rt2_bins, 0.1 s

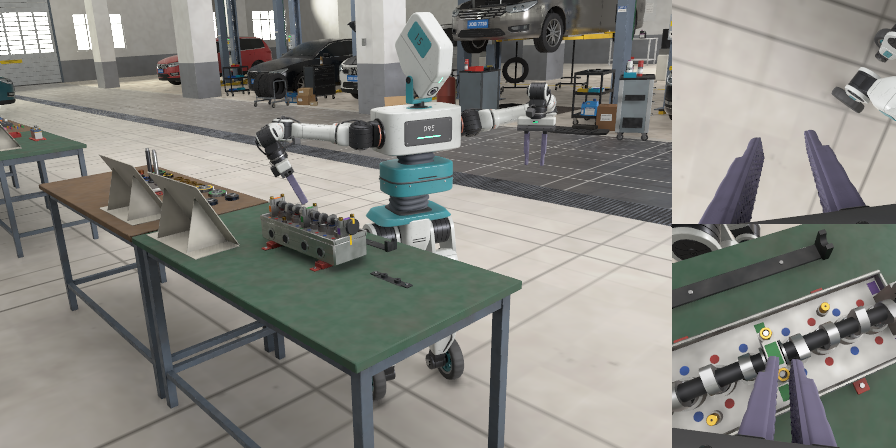R 166 -518 204, 8 42 -90, 98 -18 0, 12. L 345 335 272, 0 0 -100, -72 -70 0, 44. Base. Camera 2135 -1108 763, -90 32 -30, 35 93 -5

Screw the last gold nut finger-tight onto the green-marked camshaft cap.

0 128 128 126 127 128 128 255 128 128 128 128 128 128 168 128 128 128
